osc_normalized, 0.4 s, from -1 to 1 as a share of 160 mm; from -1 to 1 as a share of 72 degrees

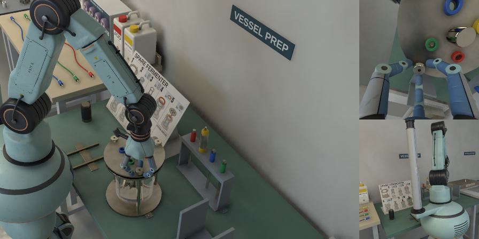R 244 -276 1015, 0 -1 -100, 100 -9 0, 34, tips 0 -25 147, 22 13 146, -22 12 146. Base. Camera -228 -1088 2036, 46 61 -65, 84 -54 8

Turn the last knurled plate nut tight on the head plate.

[0.000, 0.000, 0.000, 0.000, 0.005, 0.697, 0.52, 0.000, 0.000, 0.000, 0.000, 0.000, 0.000, 0.000, 0.000, 0.000, 0.000, 0.000, 0.000]
